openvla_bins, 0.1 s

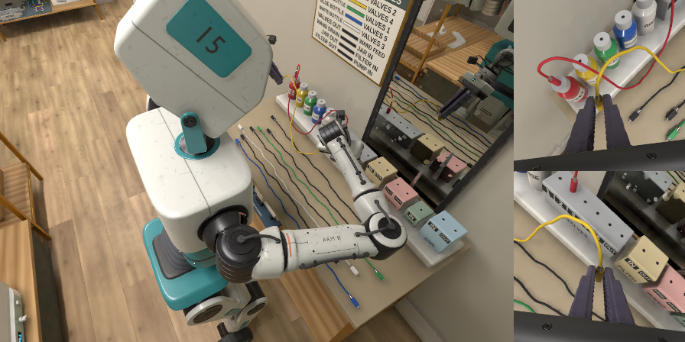R 317 -41 1042, 44 23 87, 84 24 -48, 13. L 96 -392 1278, 54 44 71, -13 88 -45, 13. Base. Camera 942, -1 -63 -78

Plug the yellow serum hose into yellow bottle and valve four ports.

126 119 134 141 135 133 1 134 127 130 123 132 116 1 128 128 128
